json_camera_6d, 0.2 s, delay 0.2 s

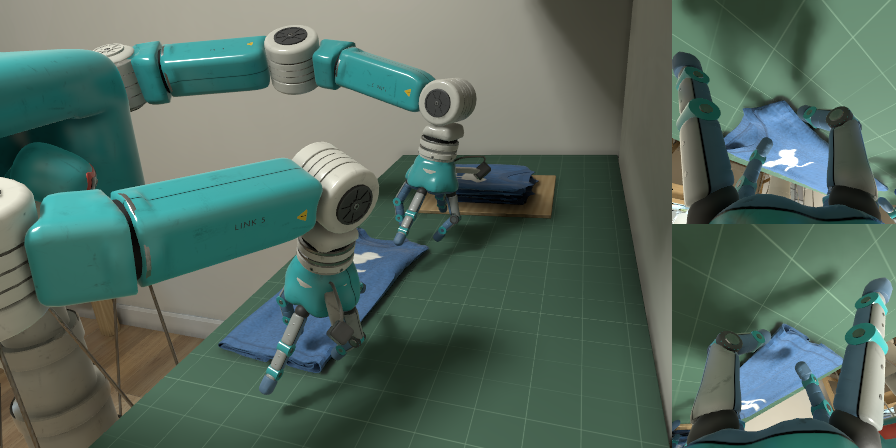R -22 136 620, -8 80 59, -83 -38 40, 43, tips 0 -28 123, 93 0 111, 0 28 123, -96 0 109. L 144 8 874, -12 91 40, 85 30 -44, 43, tips 0 29 123, 95 0 110, 0 -28 123, -96 0 109. Base. Camera 393, -11 -92 -37
{"right": {"position": [-0.022, 0.136, 0.620], "rotation": [-0.548, 0.457, -0.700, -0.832, -0.383, 0.402], "gripper": 0.043, "thumb": [0.000, -0.028, 0.123], "index": [0.093, 0.000, 0.111], "middle": [0.000, 0.028, 0.123], "ring": [-0.096, 0.000, 0.109]}, "left": {"position": [0.144, 0.008, 0.874], "rotation": [0.519, -0.288, 0.805, 0.846, 0.304, -0.437], "gripper": 0.043, "thumb": [0.000, 0.029, 0.123], "index": [0.095, 0.000, 0.110], "middle": [0.000, -0.028, 0.123], "ring": [-0.096, 0.000, 0.109]}, "base": [0.000, 0.000, 0.000]}

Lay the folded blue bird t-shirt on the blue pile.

{"right": {"position": [-0.023, 0.116, 0.610], "rotation": [-0.535, 0.461, -0.708, -0.845, -0.300, 0.443], "gripper": 0.044, "thumb": [0.000, -0.029, 0.123], "index": [0.095, 0.000, 0.109], "middle": [0.000, 0.029, 0.123], "ring": [-0.096, 0.000, 0.109]}, "left": {"position": [0.143, -0.014, 0.865], "rotation": [0.524, -0.281, 0.804, 0.848, 0.260, -0.461], "gripper": 0.045, "thumb": [0.000, 0.029, 0.123], "index": [0.097, 0.000, 0.108], "middle": [0.000, -0.029, 0.123], "ring": [-0.096, 0.000, 0.109]}, "base": [0.000, 0.000, 0.000]}
